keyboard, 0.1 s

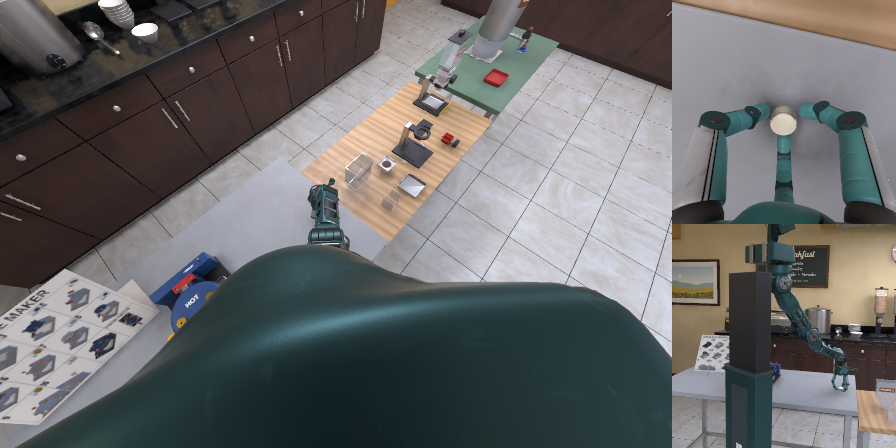R -64 879 479, 0 100 1, 47 1 -88, 41, tips 0 -28 153, 25 15 152, -24 14 153. Base. Camera 897, 0 90 43, 100 0 0

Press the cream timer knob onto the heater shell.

> x9 thumb 0 1 0 index -1 -1 0 middle 1 -1 0
